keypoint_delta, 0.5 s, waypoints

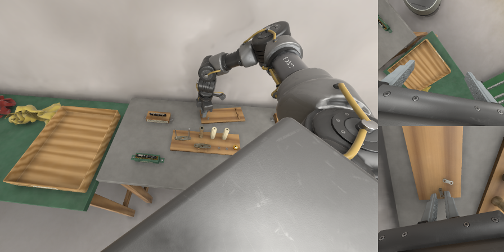R 82 663 549, 0 100 0, 23 0 -97, 16. L -573 256 83, 0 100 0, -82 0 -57, 110. Head -35 55. Camera 699, 0 82 57, 100 0 0

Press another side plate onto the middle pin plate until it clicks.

R500513500499501500499501500 L500500500500500500500500500
